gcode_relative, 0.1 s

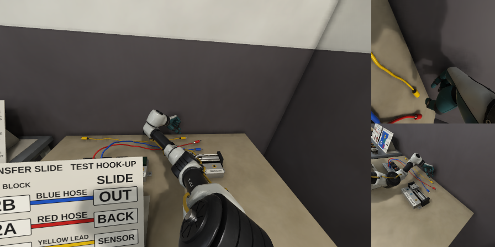R 351 -760 67, -64 -33 -70, 47 -88 -1, 16, tips 15 25 124, 15 69 126, 6 44 74, -10 40 66, -22 39 60. Base. Head -67 29. Camera 62 -90 562, 30 -80 -52, -92 -38 6

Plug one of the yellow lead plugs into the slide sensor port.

G91 G1 X-3.1 Y-1.6 Z-9.5 A-0.2 B-0.1 C1.1 S16.0
